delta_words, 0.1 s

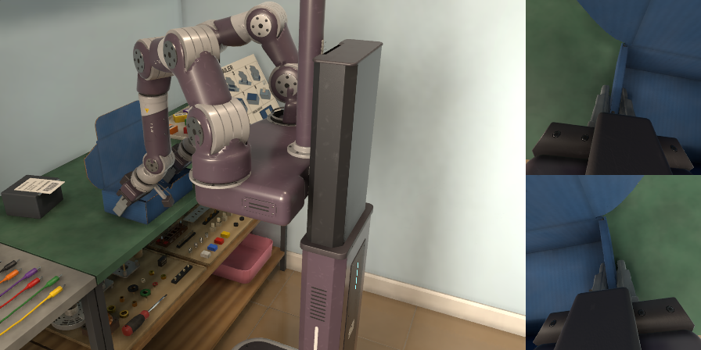R -298 700 1411, -55 78 30, 43 -5 90, 15. L -398 700 1207, -59 78 23, 42 5 91, 15. Base. Camera 731, 0 44 90, 100 0 0

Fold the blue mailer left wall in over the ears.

R left 3 away 30 tipaway 0 close 3 L left 5 down 1 away 31 tipleft 1 close 2 B500500500
